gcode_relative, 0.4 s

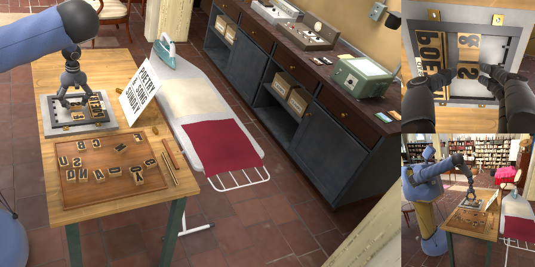R 601 135 936, 0 0 -100, -100 -2 0, 46, tips 0 -35 176, 15 34 178, -15 34 178. Base. Camera 506 -1172 1917, 40 65 -64, 91 -38 18

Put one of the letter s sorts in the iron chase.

G91 G1 X1.4 Y0.2 Z-20.2 A-0.2 B0.5 C0.6 S31.4
